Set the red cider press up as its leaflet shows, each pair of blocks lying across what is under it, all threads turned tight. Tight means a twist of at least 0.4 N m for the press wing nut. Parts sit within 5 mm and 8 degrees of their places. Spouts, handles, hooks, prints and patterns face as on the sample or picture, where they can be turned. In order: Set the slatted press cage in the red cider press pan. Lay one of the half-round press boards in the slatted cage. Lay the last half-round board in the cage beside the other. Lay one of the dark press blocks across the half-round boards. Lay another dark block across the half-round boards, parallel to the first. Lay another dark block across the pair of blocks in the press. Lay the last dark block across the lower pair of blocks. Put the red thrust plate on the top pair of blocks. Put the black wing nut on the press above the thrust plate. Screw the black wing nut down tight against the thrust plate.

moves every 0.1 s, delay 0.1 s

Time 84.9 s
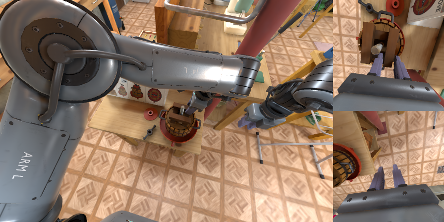C563 R583617290500600500597500477026e617528226 L526618310481598506528500596033e472528279

L496479518
L484483523499500499500
L465490520499500497500e465487510
L451497515499500496500
L447503511499500496500
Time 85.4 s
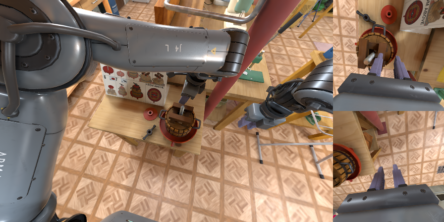C563 R583617290500600500597500477026e617528226 L515610319484599505528500596033e465523279

L451513508499500496500
L456525507499500496500
L462536506498500496500e459513514
L469542505498500497500
L473546504499500497500
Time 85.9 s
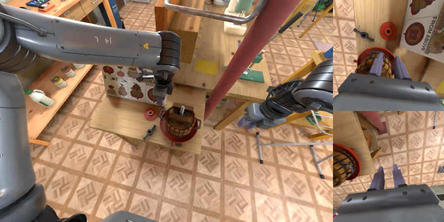C563 R583617290500600500597500477026e617528226 L491623323492600502528500596033e437525288

L475548503499500496500e469534517
L475547503499500496500e469537516
L476545503499500497500e471538513
L481537503500500497500e477531508
L486527503500500498500
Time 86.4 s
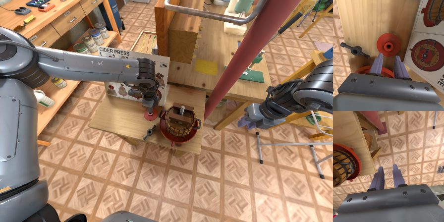C563 R583617290500600500597500477026e617528226 L477648325498600500528501596033e421543296

L491516502500500499500
L496508501
L499503500
hold
hold
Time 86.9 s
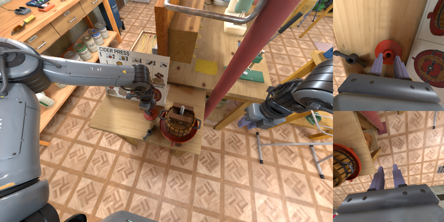C563 R583617290500600500597500477026e617528226 L474655325499600500528500596033e416549297

hold
L500501500500500499511
L500502500
L500503500
L501503500
L501504500
L501506500499500500500
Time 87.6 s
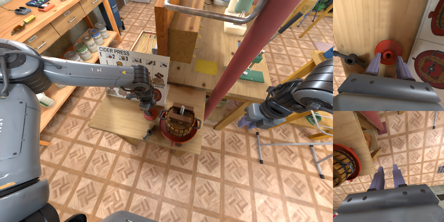C563 R583617290500600500597500477026e617528226 L474656325500600500528500596044e416549297

L500510499
L500512499
L500513500
L500512500
L500507500
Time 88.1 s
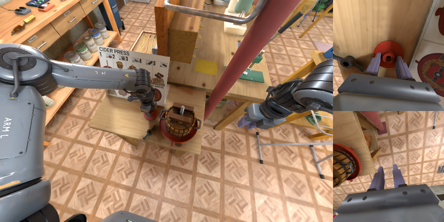C563 R583617290500600500597500477026e617528226 L475661325500600499528501596044e417553298

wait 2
L500500500500500500460
L500500500500500500460
L500500500500500500460
hold
L500500500500500500461
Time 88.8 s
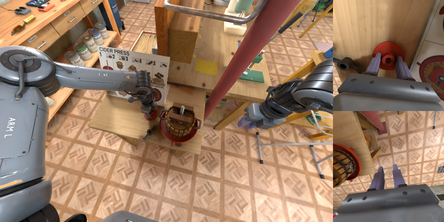C563 R583617290500600500597500477026e617528226 L475663325500600499528501596039e417554299

hold
L500499500
L500493500
L500485500
L500471501501499500500
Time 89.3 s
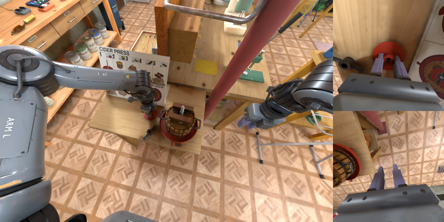C563 R583617290500600500597500477026e617528227 L474661325500600499528501596030e417553298

L500459501501498500500e494476492
L502452500500495500500e496472490
L505450498500493500500e497474490
L509449496500492500500e500475490
L513450495500492500500e505476491
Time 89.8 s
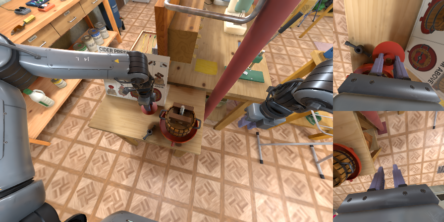C563 R583617290500600500597500477026e617528226 L476638324500600500520500598030e414542294

L516451493500493500500e508477491
L517451492500493500500e511475489
L518452491500492500500e515469485
L521455490500492500500e518468484
L527459488500492500500e524469483
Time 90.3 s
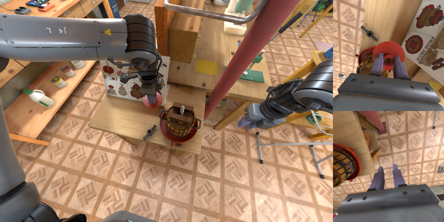C563 R583617290500600500597500477026e617528226 L485611320500600500505500600030e419527288

L533466485500492500500e528476485
L538477482500493500500e531485490
L542488480500493500500e534488490
L542496480500494500500e534492493
L538501482500495500500e530499497
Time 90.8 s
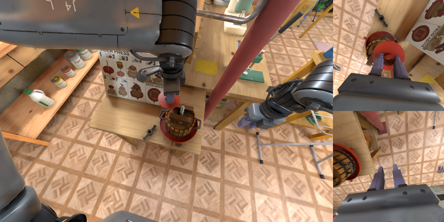C563 R583617290500600500597500477026e617528227 L505599311500600500491500600030e435516281

L529502487500496499500e522502499
L519501491
L509499495500499500500
L504499498
L502499500
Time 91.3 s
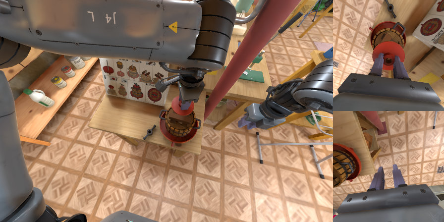C563 R583617290500600500597500477026e617528227 L517600305500600500486500599030e446516280

hold
hold
L501500500
L502502501
L502504501499500499500
L501507500
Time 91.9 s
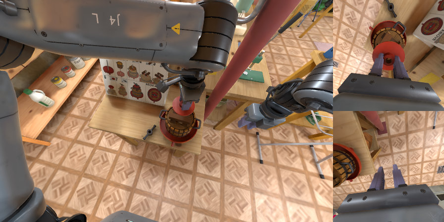C563 R583617290500600500597500477026e617528227 L517600305500600500486500599030e447516280

L500512500500500500500
L500516500
L500520500
L500520500
L500516500
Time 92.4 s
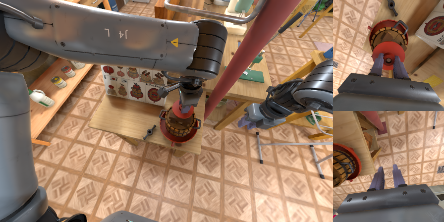C563 R583617290500600500597500477026e617528226 L518608305500600500486500599030e447521284

L500510500
L500504500
hold
hold
L500501500500500500512
hold
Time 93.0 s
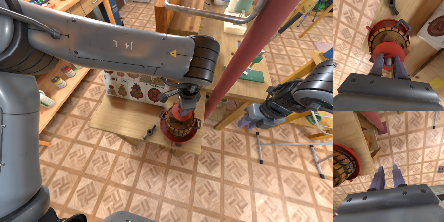C563 R583617290500600500597500477026e617528226 L518614305501600500486500599030e447523286

hold
hold
hold
L500500500
L500496501
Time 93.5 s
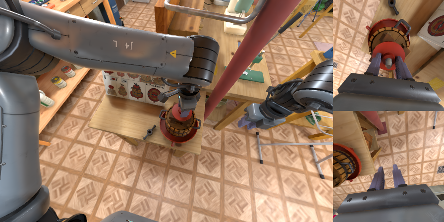C563 R583617290500600500597500477026e617528226 L518614305501600500486501599042e447524286

L500489501
L498479500e498487490
L496467499e494481486
L484470496500498500500e482483490
L466485492500496500500e465490496
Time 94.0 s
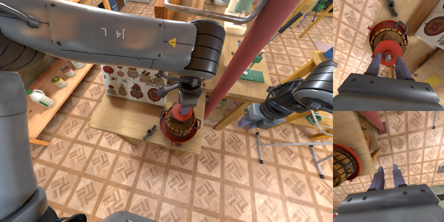C563 R583617290500600500597500477026e617528226 L517605305501600500486500599042e446518282

L457506490500494501500
L460525491500492500500
L468538492500491500500
L473543493500490500500
L475546494499490501500e483521513
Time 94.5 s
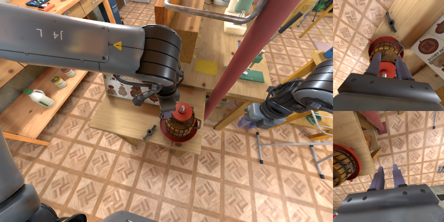C563 R583617290500600500597500477026e617528226 L498610301501600500474500596042e426521285

L476547495499491501500e486521512
L477547495500491500500e487523512
L477546494500491500500
L478544494500491500500
L479542495500492500500
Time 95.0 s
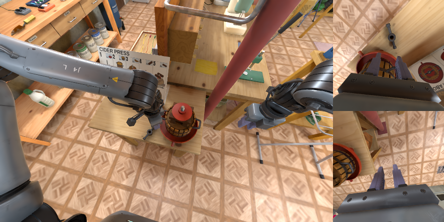C563 R583617290500600500597500477026e617528226 L484636297500600500457500590042e418534291

L483535496500493500500
L488525497500495500500e495513504
L493514499501497500500
L496507500
L498503500500499500500
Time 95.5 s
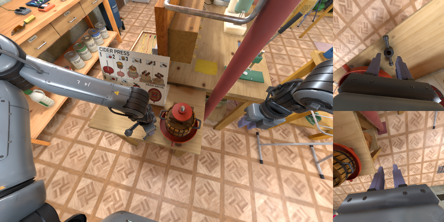C563 R583617290500600500597500477026e617528226 L476653295500600500447500585042e414544295

hold
hold
hold
L500505498500502500500
L499511497500503500500
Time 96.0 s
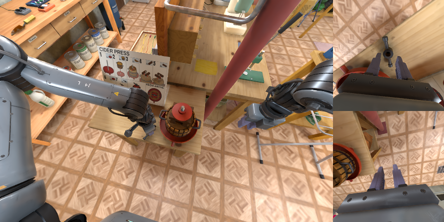C563 R583617290500600500597500477026e617528227 L476654295500600500446500584042e413544295

L499516498
L499519499500501500500
L500517500
L500513500
L500507500e500509502
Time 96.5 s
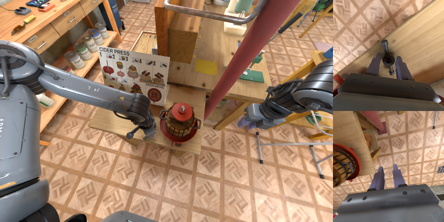C563 R583617290500600500597500477026e617528227 L476663294500600500449500586042e415550297

hold
hold
hold
L500500500500500500460
L500500500500500500460
L500500500500500500460
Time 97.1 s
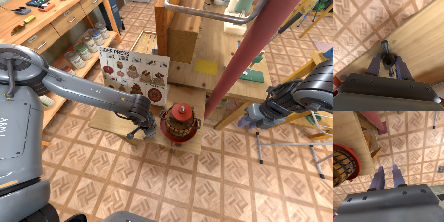C563 R583617290500600500597500477026e617528226 L476664294500600500449500586042e415552298

L500500500500500500462
hold
hold
L500496500
L500488500
L500475501
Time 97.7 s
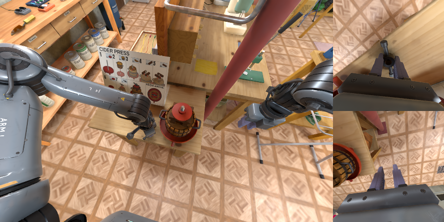C563 R583617290500600500597500477026e617528227 L475663294500600500449500586030e415552298

L500461501500499500500
L501451501e492470487
L504447501e494467485
L508445502500499500500e497469485
L512445503e501472486
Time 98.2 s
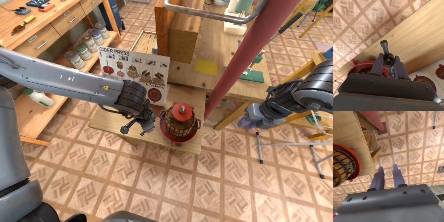C563 R583617290500600500597500477026e617528226 L477639295500600500448500585030e410539292

L515446504500499500500e506472486
L516447504500499500500e509473486
L520448505500499500500e513475487
L526451507500499500500e522471484
L534460509500499500500e533470484
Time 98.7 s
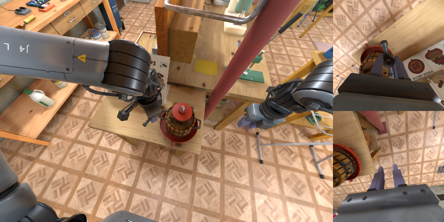C563 R583617290500600500597500477026e617528227 L486610297500600500446500584030e413524284

L542472511500499500500e542479491
L548485512500499500500e548492498
L549496512e549501501
L542502511e542504501
L531502508501499499500e531504500
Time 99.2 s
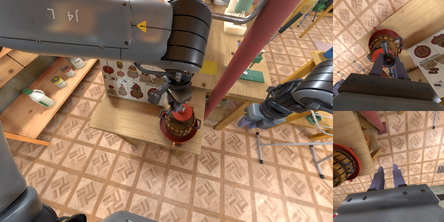C563 R583617290500600500597500477026e617528227 L510600303499600499445500583030e437515280

L519502505e518503500
L509501503
L503499502500500500500
L501499501
hold
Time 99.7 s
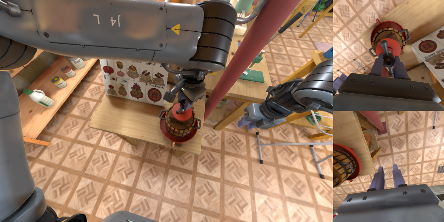C563 R583617290500600500597500477026e617528226 L517601305500600500444500583030e447517281

hold
hold
L500502501
L500505501
L500507500
L500508500
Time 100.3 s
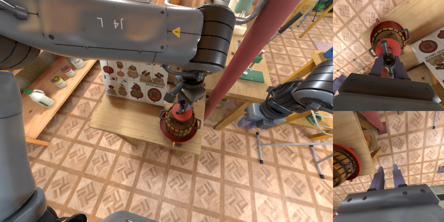C563 R583617290500600500597500477026e617528226 L517602305500600500444500583030e447517281

L500508500
L501507501501503500500
L501505501500514500500
L501502501500528499500
L501501501500540499500e501491492
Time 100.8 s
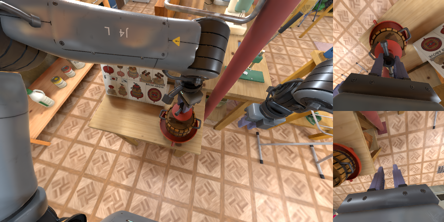C563 R583617290500600500597500477026e617528227 L517606305499600499457500590030e447519282

L502501500501548499500
L502501500501552500500
L502501500500554500500e504488488
L502501499500553500500
L501501499500552500500
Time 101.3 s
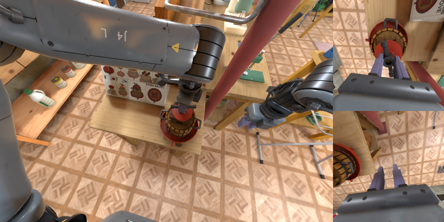C563 R583617290500600500597500477026e617528226 L517607305500600500546500589030e449514277

L501501499500545500500
L501502499500535500500e504492490
L501501499500520500500
L501501499500508500500
hold
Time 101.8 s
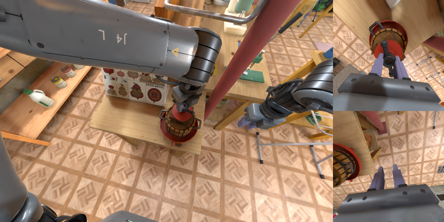C563 R583617290500600500597500477026e617528226 L517607305500600500589500546030e450510272

hold
L500501499500500500540
L500500500500500500540
L500500500500500500540
L500500500500500500540
L500500500500500500540
L500499500499500501540
